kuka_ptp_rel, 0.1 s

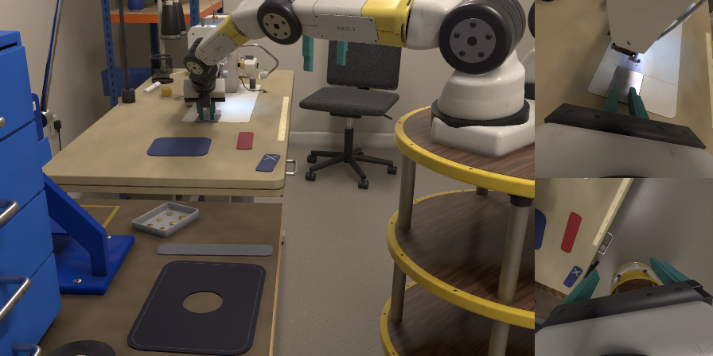R joints -19 34 -1 98 -11 51 26, 593 -1 954, 0 0 -100, 0 -100 0, 110. L joints 15 81 22 40 7 33 -63, 927 134 777, 52 -41 -74, -62 -79 0, 20. Camera -452 1124 1224, 70 -62 -36, -66 -75 0

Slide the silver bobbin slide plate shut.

L: PTP_REL {A1 0.52, A2 -1.84, A3 0.08, A4 2.39, A5 0.04, A6 -0.52, A7 0.13}
